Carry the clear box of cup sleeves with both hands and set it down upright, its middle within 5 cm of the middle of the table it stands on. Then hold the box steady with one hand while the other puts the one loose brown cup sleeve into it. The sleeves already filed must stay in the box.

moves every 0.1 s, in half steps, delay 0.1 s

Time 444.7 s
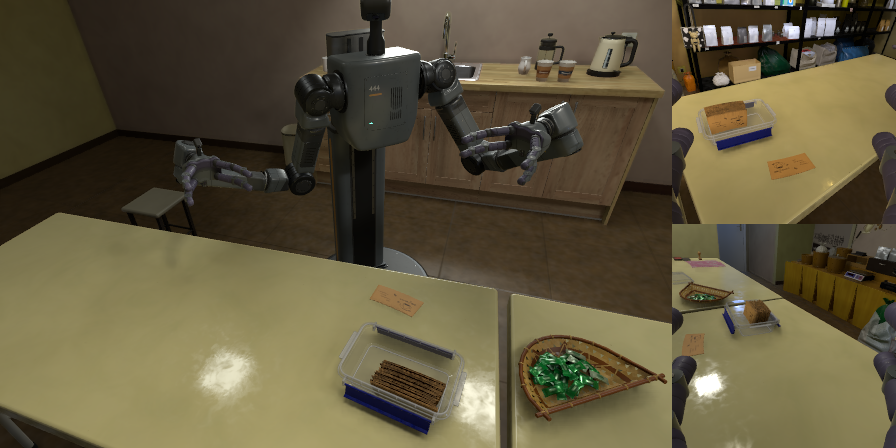C534 R411623489558507419420489441151t522413676i522587676m478587676r478413676e456667585 L595604472418515445444493582151t522588676i522412676m478412676r478588676e631658591

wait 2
L498496499501500502500
L497488497500500506500
L494482493500500508500e502498493
L493476492501502512500e506494492
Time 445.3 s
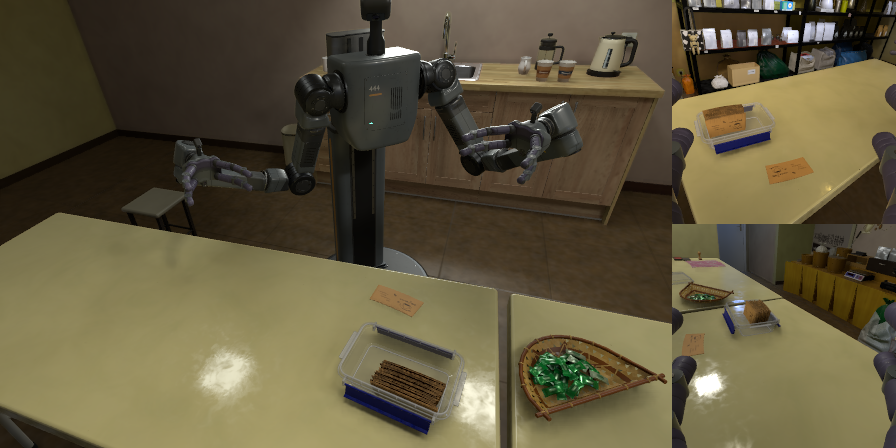C534 R411623489558507419420489441151t522413676i522587676m478587676r478413676e456667585 L594602472417513445444492582151t522588676i522412676m478412676r478588676e631658591

L493468490501502516500e503494489
L490462488500502521500e500496487
L489456484501502525500e500496485
L491448482504502528500e501494481
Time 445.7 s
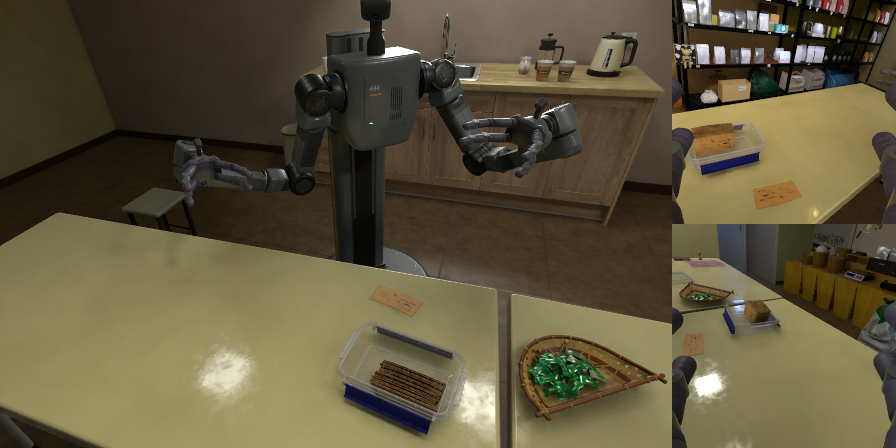C534 R411623489558507419420489441151t522413676i522587676m478587676r478413676e456667585 L592595469415502447447484583151t522588676i522412676m478412676r478588676e632657588

L491444482505504532500e500494479
L494440479506504534500e501492477
L495438476509504537500e501492477
L498434473510506541500e501490475
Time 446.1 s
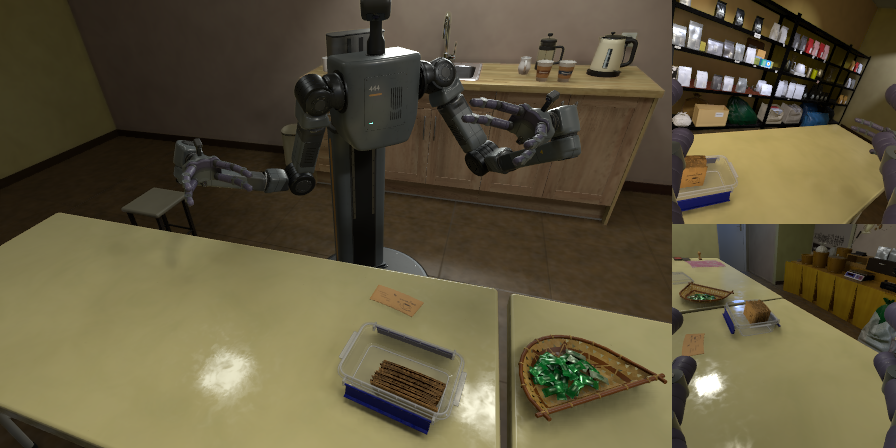C534 R411623489558507419420489441151t522413676i522587676m478587676r478413676e456667585 L590581465415484449456468584151t522588676i522412676m478412676r478588676e632655583

L501432468513508544500e500488473
L506432463515508545500e500486471
L511436459520508546500e500486471
L514438454523510550500e499486469
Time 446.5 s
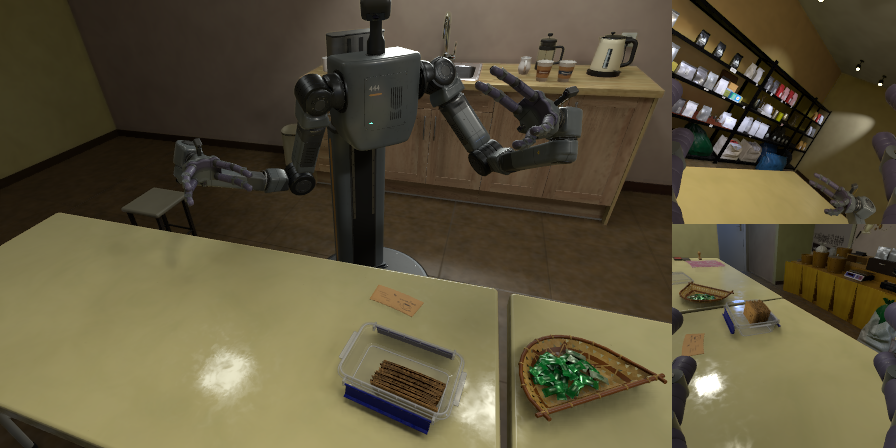C534 R411623489558507419420489441151t522413676i522587676m478587676r478413676e456667585 L591565458421463452476446581151t522588676i522412676m478412676r478588676e633652577

L516440447525512551500e499484467
L518448441528512552500e499482467
L520454434532512553500e499480467
L520462427535514554500e501478466
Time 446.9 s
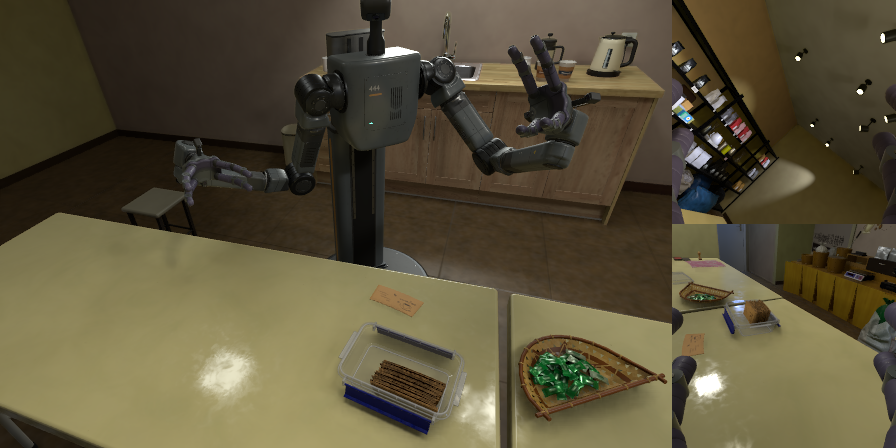C534 R411623489558507419420489441151t522413676i522587676m478587676r478413676e456667585 L595552445434445449508427568151t522588676i522412676m478412676r478588676e634647569

L519470423537516554500e500474465
L518480418540518553500e500472465
L514486414542518552500e499470463
L510494414542518550500e499468463
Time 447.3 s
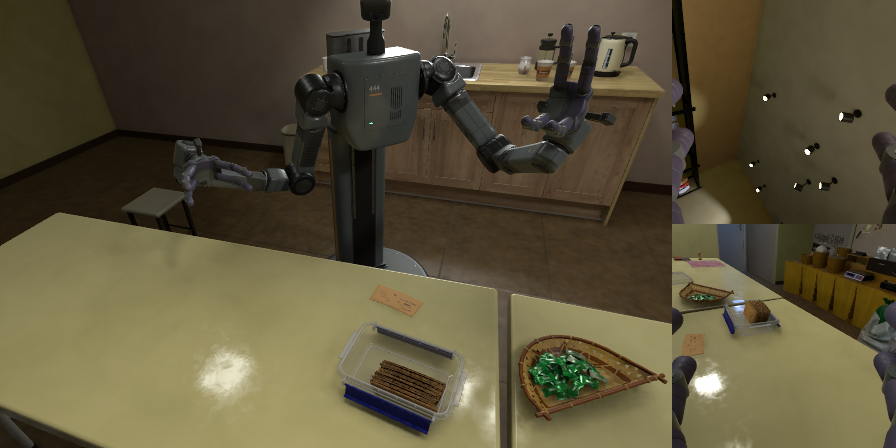C534 R411623489558507419420489441151t522413676i522587676m478587676r478413676e456667585 L600546427450438440547422541151t522588676i522412676m478412676r478588676e634641561

L505500411544520550500e499464463
L499506413546520549500e498462463
L494510414545520547500e498460463
L488514418545520545500e498458463
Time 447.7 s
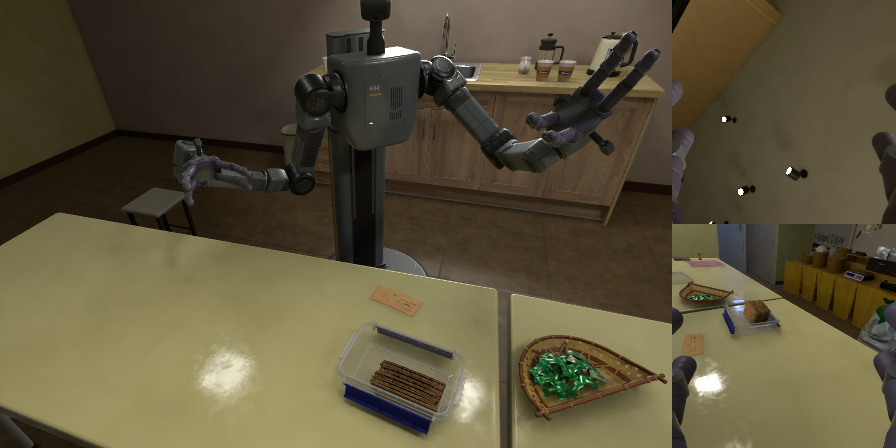C534 R411623489558507419420489441151t522413676i522587676m478587676r478413676e456667585 L601546407461443428578438507151t522588676i522412676m478412676r478588676e634633552

L485520419546520545500e496456466
L480524425546518543500e498452465
L475528430547518540500
L471532436547518540500
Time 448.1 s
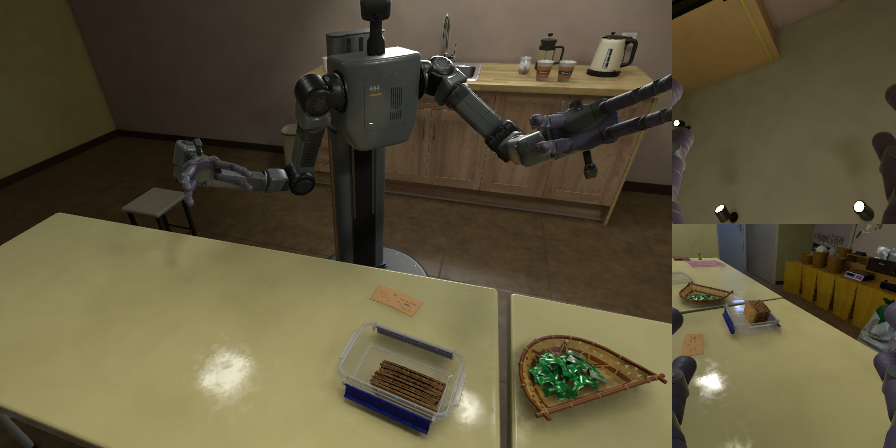C534 R411623489558507419420489441151t522413676i522587676m478587676r478413676e456667585 L597552389466457416593470477151t522588676i522412676m478412676r478588676e633623544

L470534442547516538500
L468536447548514536500
L468536455548512536500
L468538463547510534500
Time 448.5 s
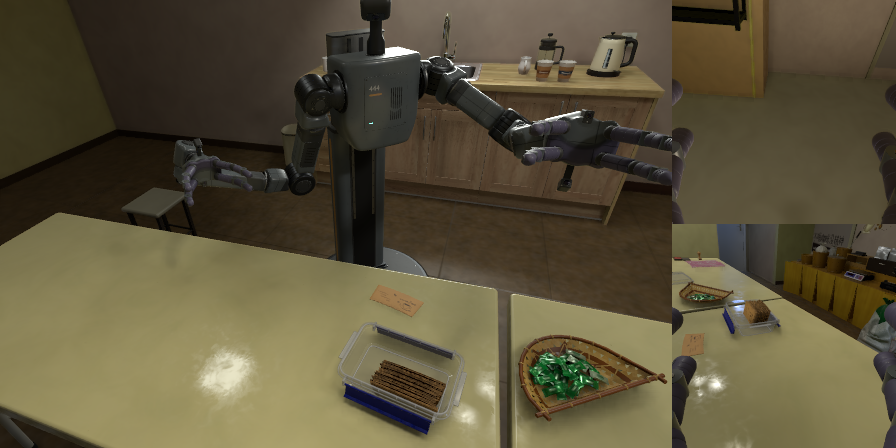C534 R411623489558507419420489441151t522413676i522587676m478587676r478413676e456667585 L590560376464478409592509462151t522588676i522412676m478412676r478588676e632611538

L469536472544510531500
L470534477544508529500
L472534483544506529500e494448485
L472532489541506527500e497446488
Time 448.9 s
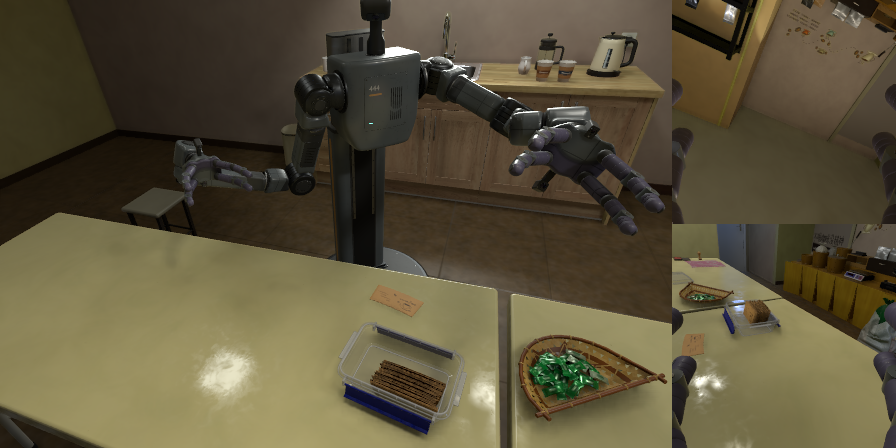C534 R411623489558507419420489441151t522413676i522587676m478587676r478413676e456667585 L583569370461500408583544465151t522588676i522412676m478412676r478588676e630601533

L477526494538504524500e492452488
L477522499538504522500e489456491
L478518504538502522500e491454492
Re498498501 L483518507535502521500e494454493
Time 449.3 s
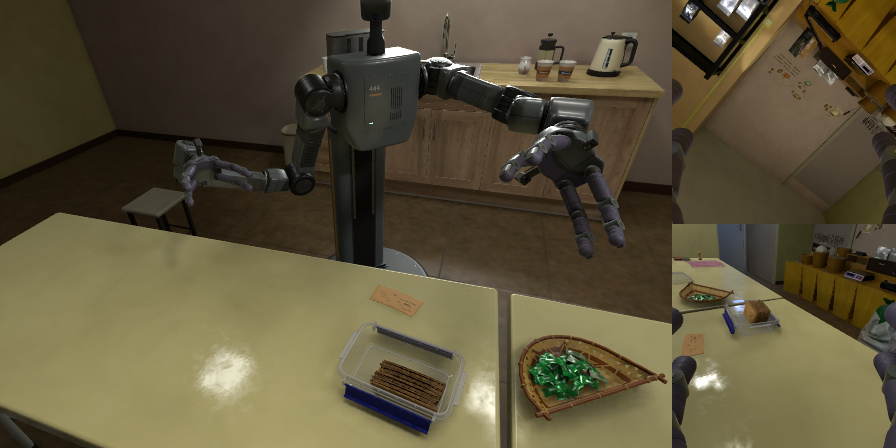C534 R411623489558507419420489441151t522413676i522587676m478587676r478413676e456667585 L578576369456518412571567479151t522588676i522412676m478412676r478588676e628591531

Re500500500 L484512509530502518500e492456494
L484510511528500517500e492464494
L484506511527500515500e488466495
L487506512525500514500e490468495
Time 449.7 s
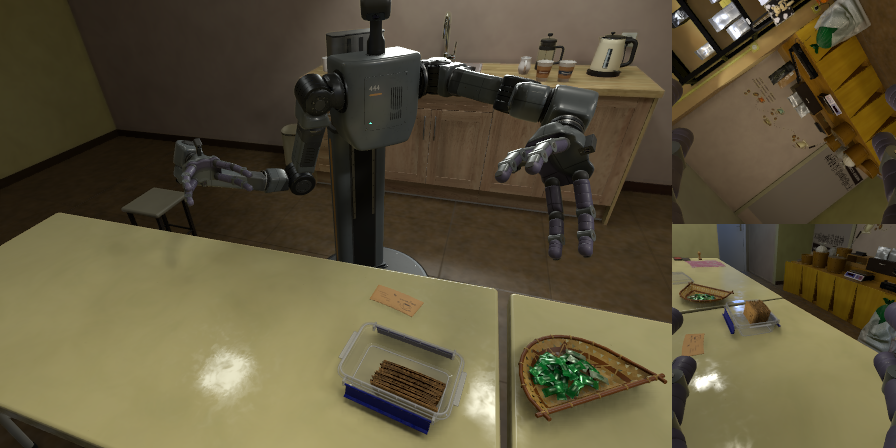C534 R411623489558507419420489441151t522413676i522587676m478587676r478413676e456667585 L574580371452531418560580496151t522588676i522412676m478412676r478588676e627582530

L489502514523500514500e493470498
L493500512520498513500e496472501
L493500512517498509500e496476499
L493498510515500508500e491480496
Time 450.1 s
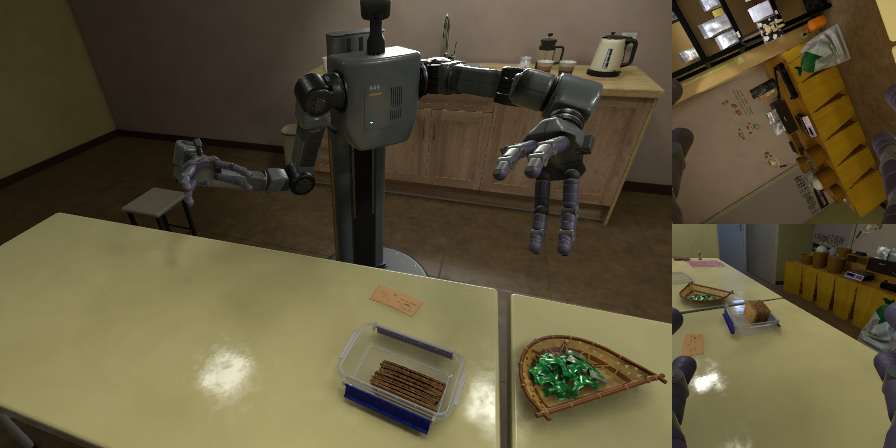C534 R411623489558507419420489441151t522413676i522587676m478587676r478413676e456667585 L571580374449539423551585510151t522588676i522412676m478412676r478588676e626576530

L494498508512500507500e491484498
L496498507510500505500e496488501
L496498507507500504500
L499498504505500503500
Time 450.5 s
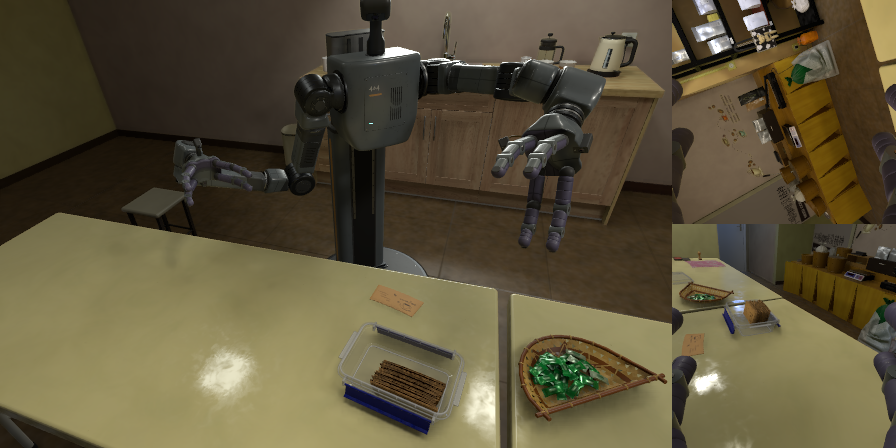C534 R411623489558507419420489441151t522413676i522587676m478587676r478413676e456667585 L570580376448543426547587517151t522588676i522412676m478412676r478588676e624572529

L499498502
hold
hold
hold
R509488489t500506500i500494500m500494500r500506500 Lt500494500i500506500m500506500r500494500
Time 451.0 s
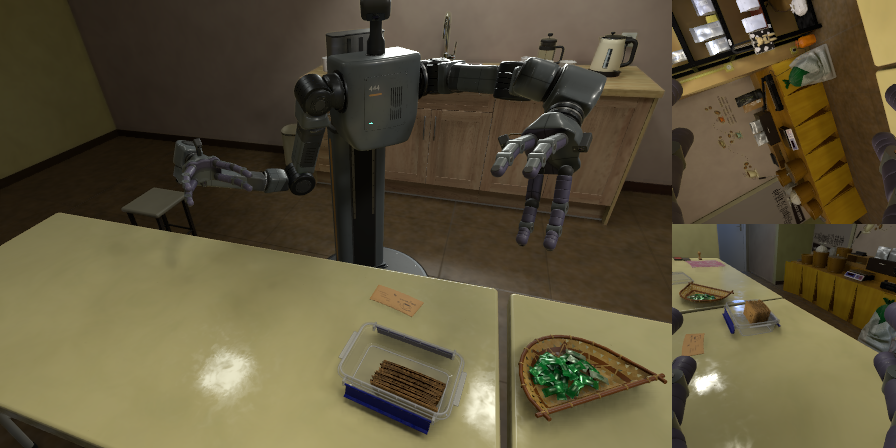C534 R411623489558507419420489441151t522413676i522587676m478587676r478413676e456667585 L570580376447544427546587519151t522588676i522412676m478412676r478588676e624572529

R515478479t500512500i500488500m500488500r500512500 L500500500t500488500i500512500m500512500r500488500
R511484482t500511500i500489500m500489500r500511500 Lt500489500i500512500m500512500r500488500
Rt500509499i500489499m500489499r500511499 Lt500491500i500511500m500511500r500489500
R500498500t500506500i500489500m500489500r500511500 Lt500494500i500511500m500511500r500489500
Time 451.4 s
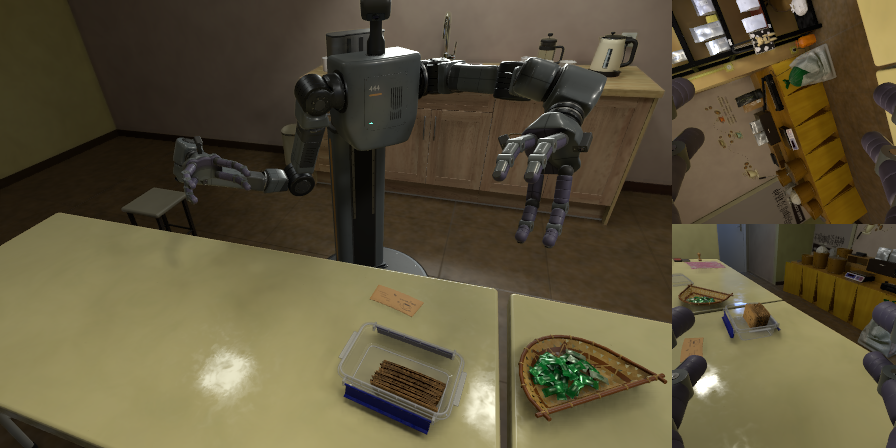C534 R413621486558508419420489441134t522423676i522576676m478576676r478424676e455667584 L570580376447544427546587519134t522577676i522424676m478424676r478576676e624572529

Rt500505500i500489500m500489500r500511500 Lt500495500i500511500m500511500r500489500
Rt500506500i500488500m500488500r500512500 Lt500495500i500511500m500511500r500489500
Rt500507500i500489500m500489500r500511500 Lt500493500i500511500m500511500r500489500
Rt500508500i500489500m500489500r500511500 Lt500492500i500511500m500511500r500489500
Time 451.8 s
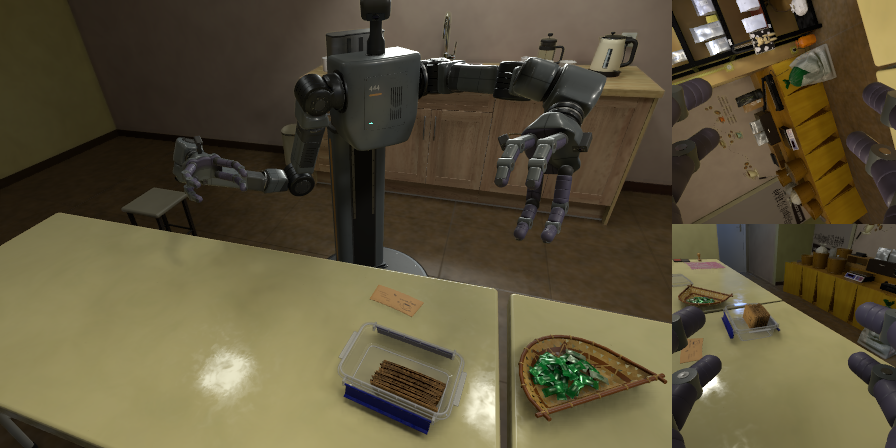C534 R413620486558507419420489441112t522431676i522563676m478563676r478437676e455667584 L570580376447544427546587519113t522569676i522437676m478437676r478563676e624572529

Rt500508500i500488500m500488500r500512500 Lt500491500i500511500m500511500r500489500
Rt500509500i500488500m500488500r500512500 Lt500491500i500512500m500512500r500488500
Rt500509500i500488500m500488500r500512500 Lt500491500i500512500m500512500r500488500
Rt500509500i500488500m500488500r500512500 Lt500491500i500512500m500512500r500488500
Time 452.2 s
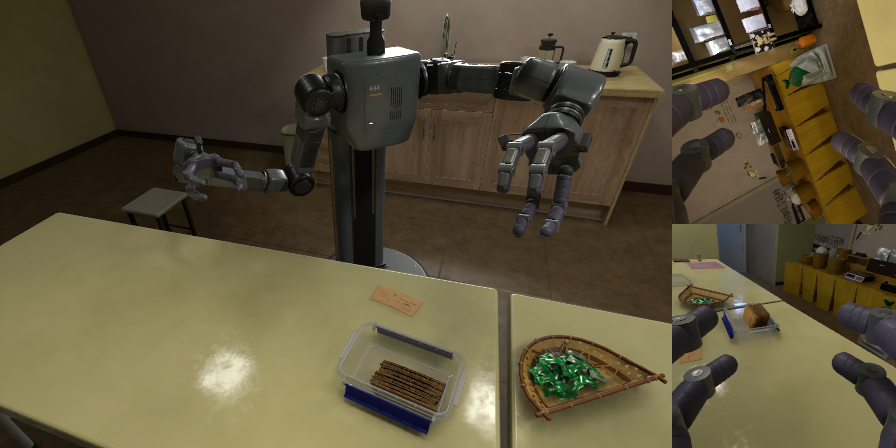C534 R413620486558507419420489441088t522442676i522549676m478549676r478451676e455667584 L570580376447544427546587519089t522558676i522450676m478450676r478550676e624572529

R499498498t500509500i500488500m500488500r500512500 Lt500491500i500512500m500512500r500488500
R501494496t500512500i500489500m500489500r500511500 Lt500489500i500512500m500512500r500488500
R502492493499498498500t500512500i500495500m500495500r500505500 Lt500488500i500512500m500512500r500488500
R502490491501496498500t500512500i500496500m500496500r500504500 Lt500488500i500512500m500512500r500488500
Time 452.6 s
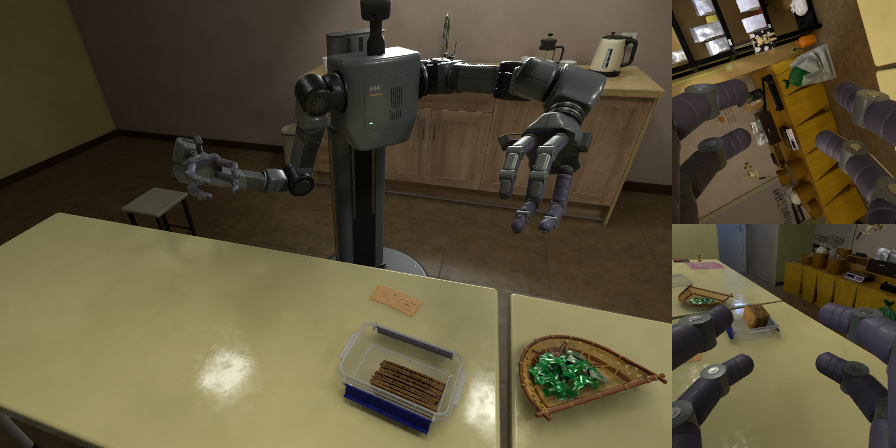C534 R413620485558507419420489441061t522454676i522535676m478535676r478465676e455667583 L570580376447544427546587519062t522546676i522465676m478465676r478535676e624572529

R503488489t500501500 Lt500487500i500506500m500506500r500494500
R502486487501496498500t500503499i500492498m500492498r500508498 Lt500487500i500505500m500505500r500495500
R504482484501496498500t500505500i500499500m500499500r500501500 Lt500498499i500503499m500503499r500497499
R505480482501496498500t500505500 Lt500497499i500509498m500509498r500491498
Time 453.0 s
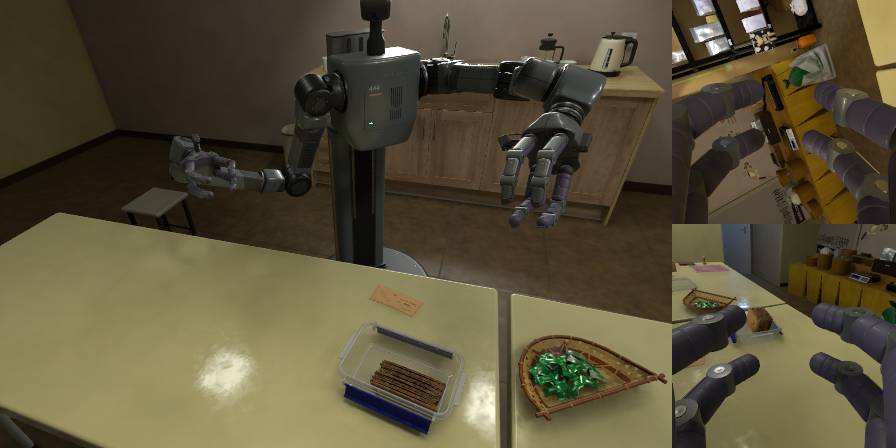C534 R413617483561507421421491439048t522462676i522530676m478530676r478470676e452667582 L570580376447544427546587519036t522530676i522475676m478475676r478525676e624572529

R506478479501494498500t500504501e472492491 Li500501500m500501500r500499500
R508476477503494497500t500502500 Lt500493499i500505499m500505499r500495499
R509474474503494497500 Lt500490498i500509497m500509497r500491497
R509472472503492497500 Lt500500501i500497500m500497500r500503500
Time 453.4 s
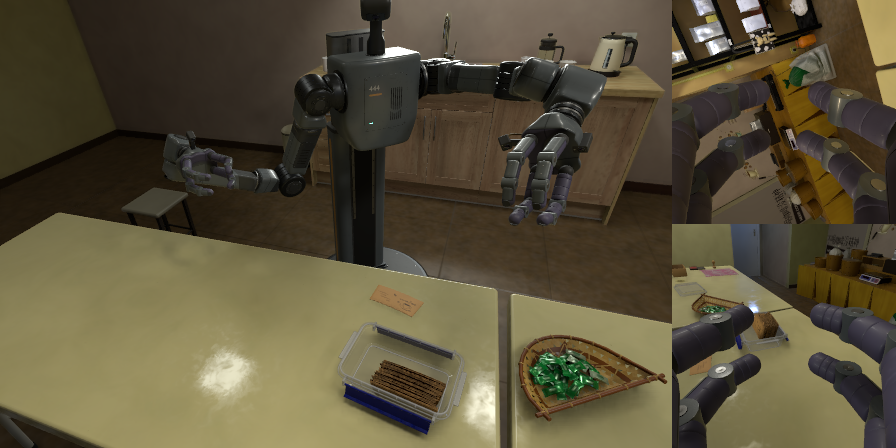C534 R415612478564507424424494435042t522469676i522530676m478530676r478470676e446665579 L570580376447544427546587519027t522526675i522480675m478480675r478520675e624572529

R511470472505492494500e464486484 Lt500501501
R514468469507492494500e464484485 Li500492502m500492502r500508502
R516466468507492496500e463482480
R518466468508492498500e462480478
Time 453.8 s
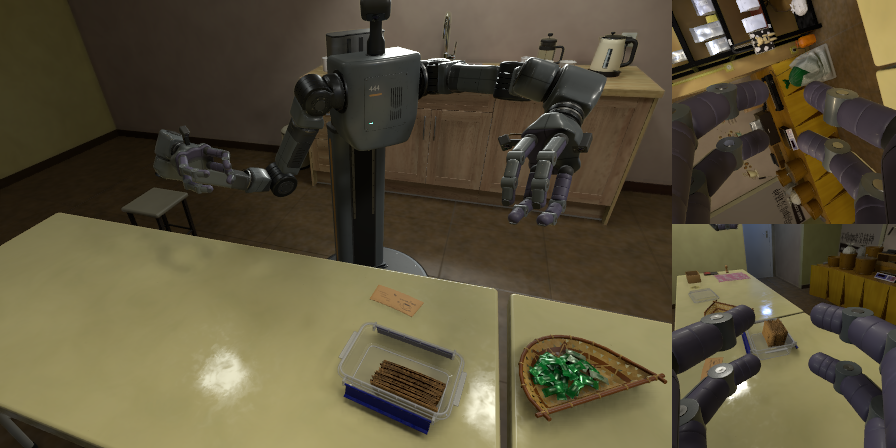C534 R417606472569508428428499430042t522469676i522530676m478530676r478470676e438662575 L570580376447544427546587519027t522524676i522478675m478478675r478522675e624572529

R521466467508492498500e462480478
R523464466509490495500e460476476
R525464464509490495500e459474474
R527464463512490497500e459470473
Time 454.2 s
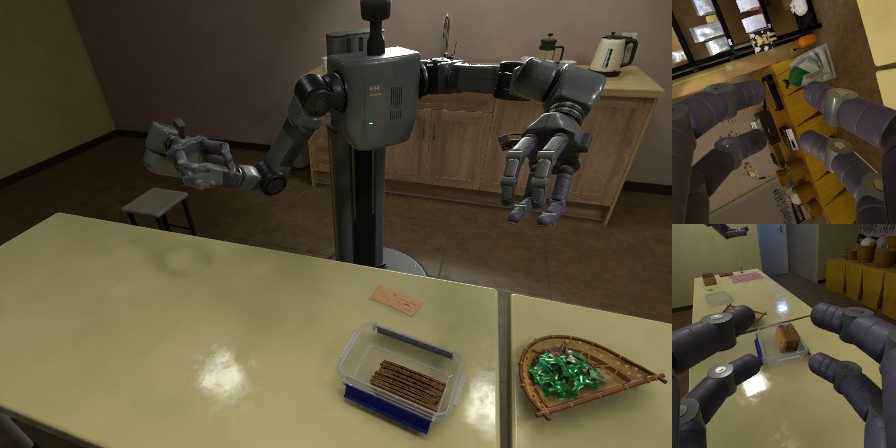C534 R422598465575511434434506425042t522469676i522530676m478530676r478470676e429657570 L570580376447544427546587519028t522524676i522477676m478477676r478523676e624572529

R531464464514490498500e458468471
R535464463514492498500e460466470
R537464462514492498500e460464470
R539466463516492497500e460458470
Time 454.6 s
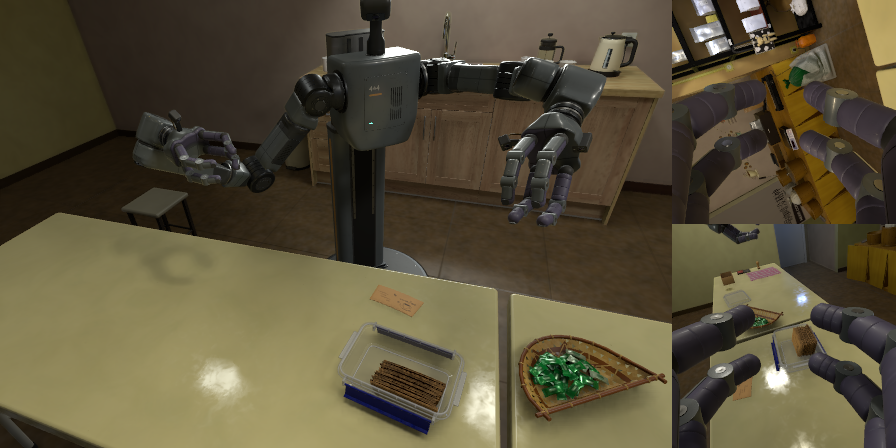C534 R429591456580515442440515422042t522469676i522530676m478530676r478470676e419650563 L570580376447544427546587519028t522524676i522477676m478477676r478523676e624572529

R539468463518492499500e462456470
R544468464518492499500e463452467
R546470464519494501500
R548472463520494503500
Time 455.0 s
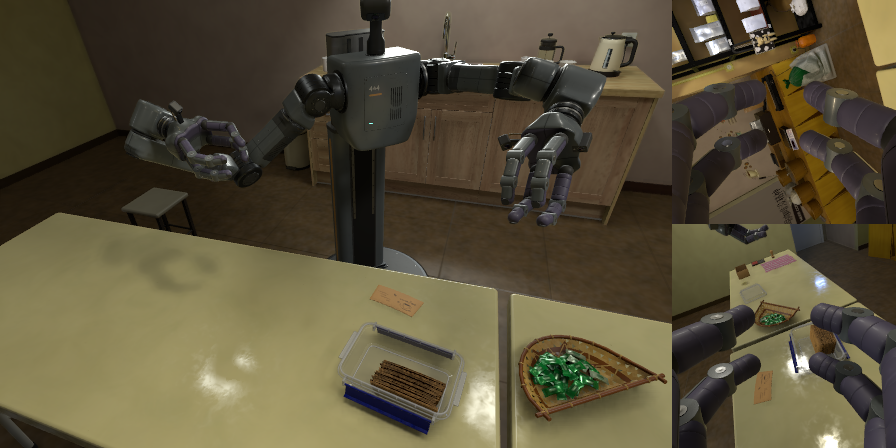C534 R438584448584522450446527420042t522469676i522530676m478530676r478470676e410639556 L570580376447544427546587519028t522524676i522477676m478477676r478523676e624572529

R548474465521496502500
R548478465523498501500e470442469
R551482466524498503500
R551484468522498504500
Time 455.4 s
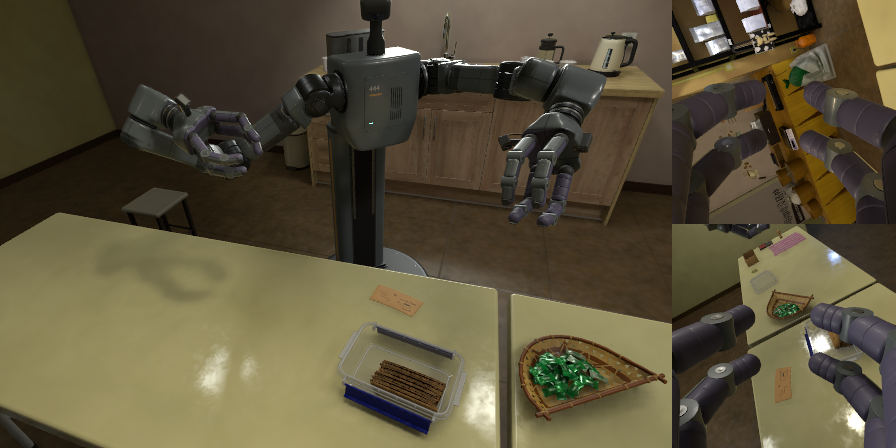C534 R448579440585531458448539424042t522469676i522530676m478530676r478470676e403627548 L570580376447544427546587519028t522524676i522477676m478477676r478523676e624572529

R551486468523500506500
R551490468524502505500
R551492468525504507500
R550494471525504507500
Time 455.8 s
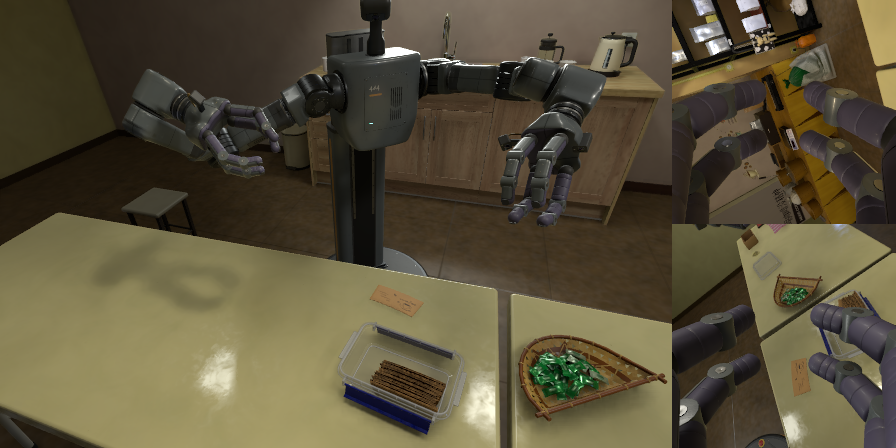C534 R460576433584542466447551432042t522469676i522530676m478530676r478470676e399613540 L570580376447544427546587519028t522524676i522477676m478477676r478523676e624572529

R548496471523506508500
R546500472524508510500
R545502474524510510500
R542504473522512510500
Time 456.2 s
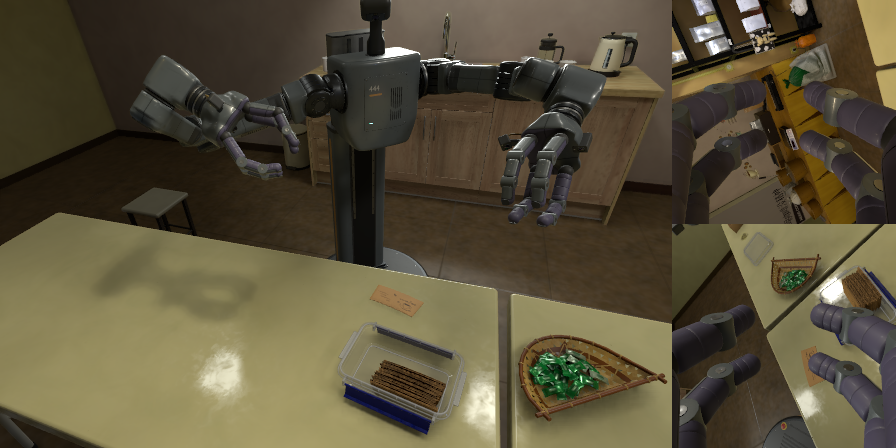C534 R470576427580554472441559445042t522469676i522530676m478530676r478470676e397597533 L570580376447544427546587519028t522524676i522477676m478477676r478523676e624572529

R540506474520512511500
R536506475520512511500
R534508475520514511500
R533508476519514513500
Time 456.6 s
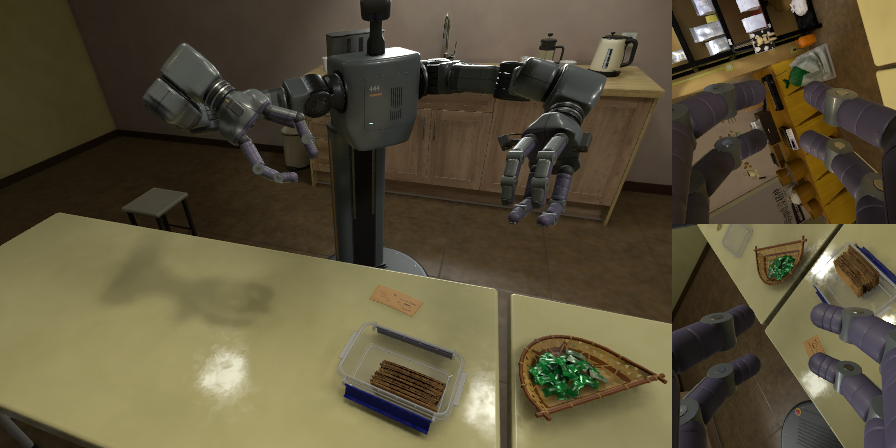C534 R479578421572564475432562461042t522469676i522530676m478530676r478470676e399582527 L570580376447544427546587519028t522524676i522477676m478477676r478523676e624572529

R531508478516516512500
R527508478516518512500e520440484
R523508479514518513500e524436483
R521506479512518513500e527438484
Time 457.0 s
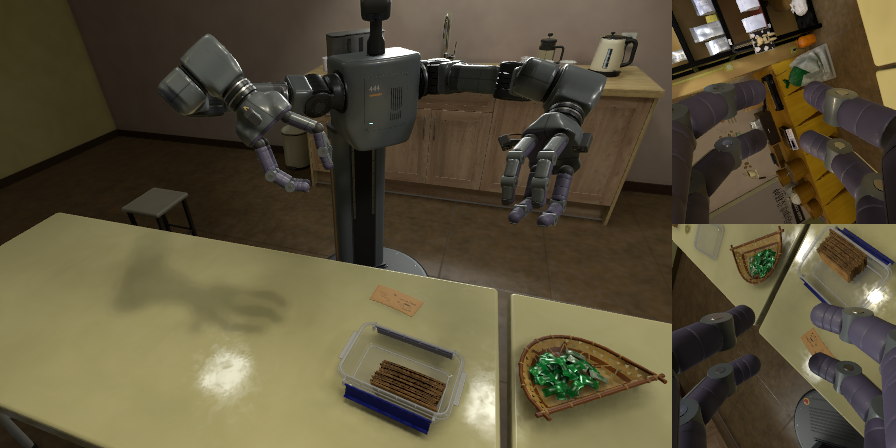C534 R485580415563574477423559479042t522469676i522530676m478530676r478470676e404568522 L570580376447544427546587519028t522524676i522477676m478477676r478523676e624572529

R519508478512518511500e527446486
R517506480512518511500e529450485
R515506481510518512500e530452487
R513506480508518512500e530454489
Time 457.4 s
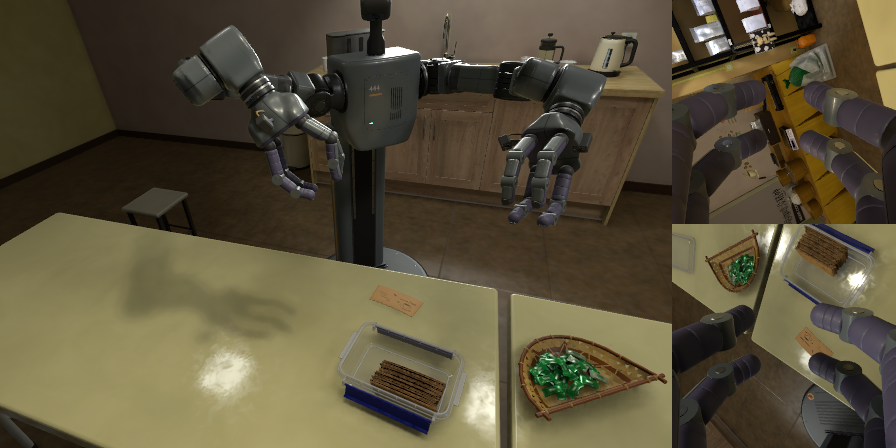C534 R489582411553582478416553495042t522469676i522530676m478530676r478470676e410555518 L570580376447544427546587519028t522524676i522477676m478477676r478523676e624572529

R511502480505518511500e531456491
R509502483505518511500e531458493
R508500485505516509500e530460495
R508500483503516510500e530462495
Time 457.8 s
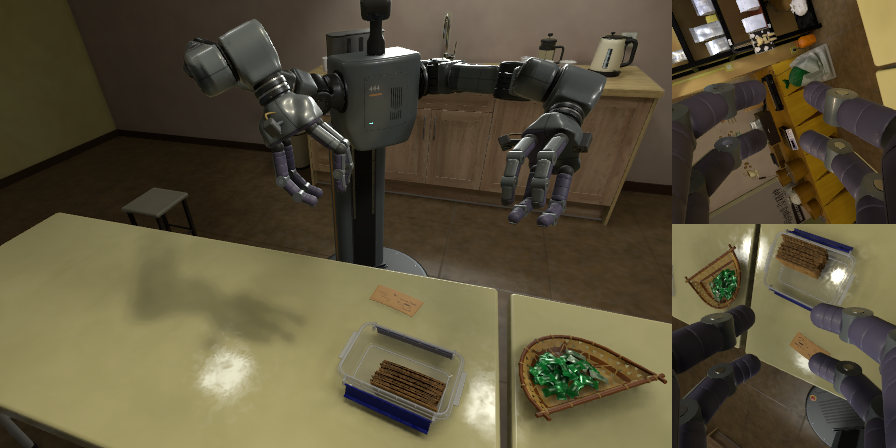C534 R491583406542587476412546510042t522469676i522530676m478530676r478470676e417545516 L570580376447544427546587519028t522524676i522477676m478477676r478523676e624572529

R506498484503516510500e530466495
R504498486503516510500e528470496
R504498486500514508500e527472498
R504498486500514506500e527474498
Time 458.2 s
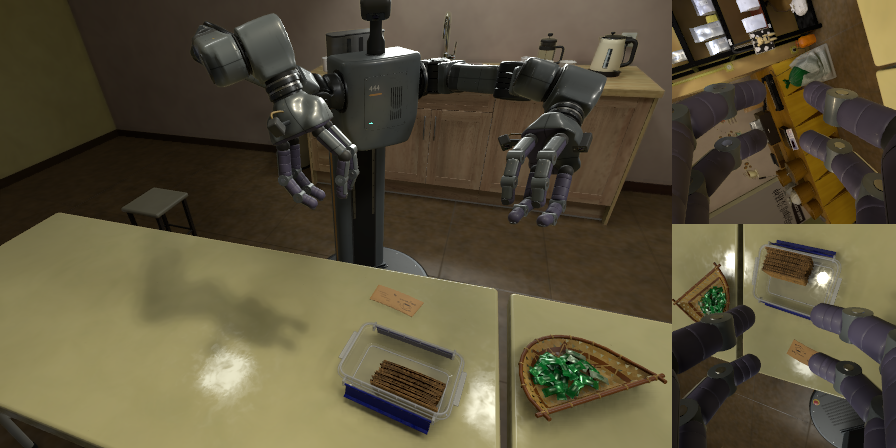C534 R492583403533591474411539522042t522469676i522530676m478530676r478470676e424537515 L570580376447544427546587519028t522524676i522477676m478477676r478523676e624572529

R503496489500512506500e527476498
R504494491500512506500e525478499
R504494491500510506500e523480500
R502496491500510506500e520482498
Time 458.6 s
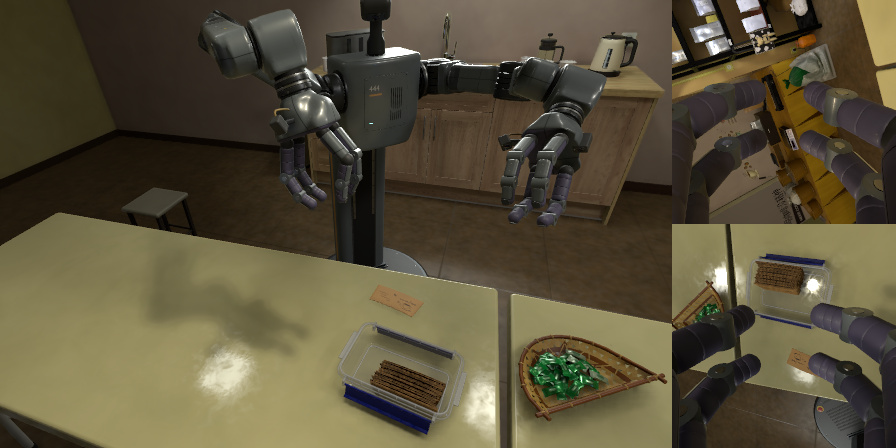C534 R493583400526592471411535531042t522469676i522530676m478530676r478470676e430532514 L570580376447544427546587519028t522524676i522477676m478477676r478523676e624572529

R502496491499508504500e516486499
R502496493499506502500e515488500
R501496496499506502500
R501496496499506502500
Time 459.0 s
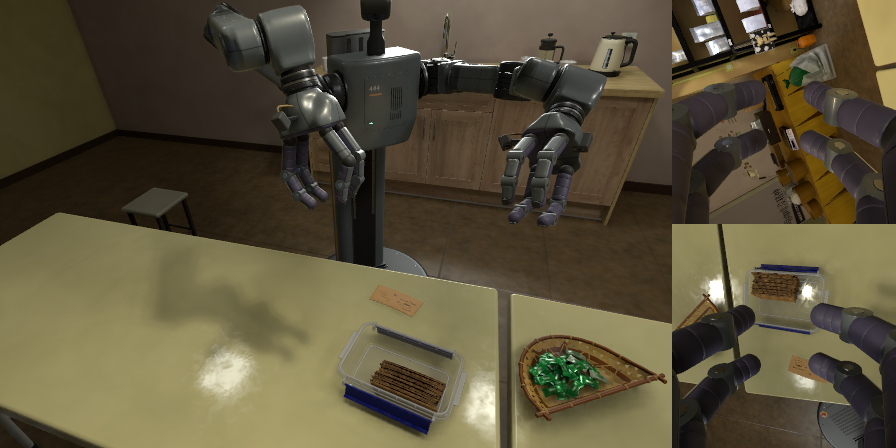C534 R493582398521593469412532536042t522469676i522530676m478530676r478470676e434529514 L570580376447544427546587519028t522524676i522477676m478477676r478523676e624572529

R501498498499504502500
R501498498
hold
hold
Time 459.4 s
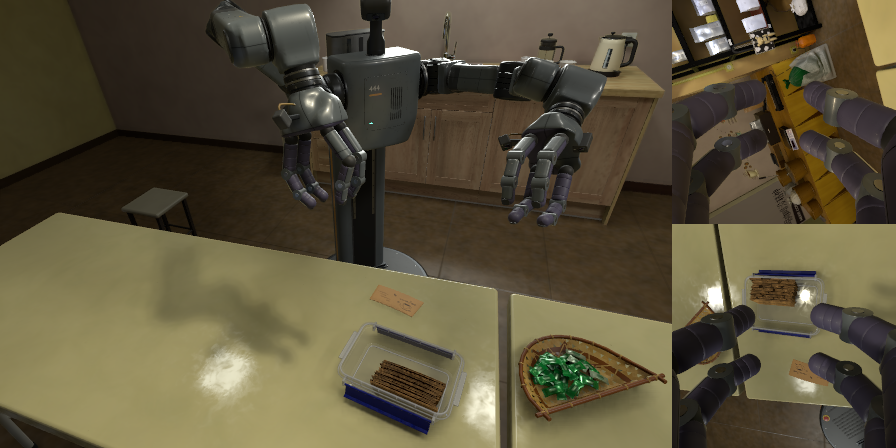C534 R493581397518593468413530539042t522469676i522530676m478530676r478470676e435527514 L570580376447544427546587519028t522524676i522477676m478477676r478523676e624572529

hold
R501500502 L500502500
R501506502e502502501 L500506500e498502501
R500514500e502510501 L501514502e500510500
R500520500e502522499 L501520502e500520500
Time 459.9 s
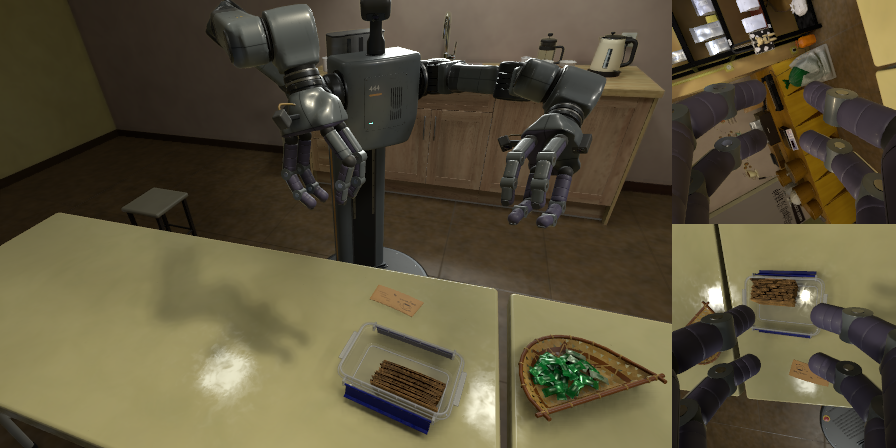C534 R493582397518593468413531539042t522469676i522530676m478530676r478470676e435527514 L570581376447544427546587519028t522524676i522477676m478477676r478523676e624572529

R500526500e500528500 L502528499e498528499
R500534500e500534500 L500534500e498534499
R500540500e500540500 L500540500e500540500
R500546500e500544500 L500544500e500544500
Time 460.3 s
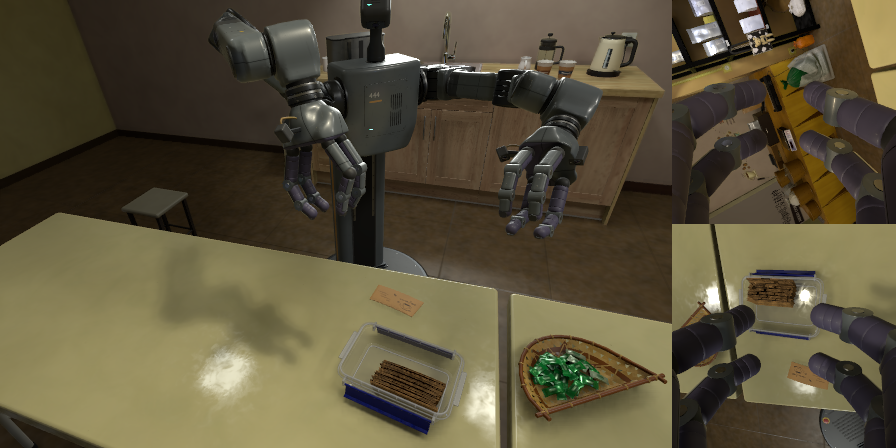C534 R493588397518593468413531539042t522469676i522530676m478530676r478470676e436533514 L570587376447544427546587519028t522524676i522477676m478477676r478523676e624578529

R500550500e498544499 L500550500e502548499
R501548502e498542499 L500548500e502544499
R501544502e500540500 L502544501e500542500
R501542502e500542500 L501542502e500542500
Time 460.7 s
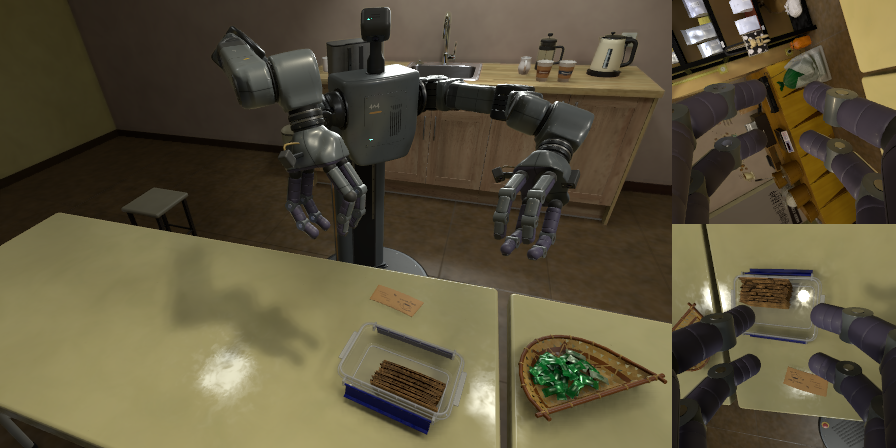C534 R493599397518593468413530539042t522469676i522530676m478530676r478470676e435543514 L570598376447544427546587519028t522524676i522477676m478477676r478523676e624588529

R501542502e500542500 L501542502e500542500
R500542500e500542500 L500540500e498542499
R500542500e499542498 L500542500e498542499
R500538500e500540500 L498540501e500540500
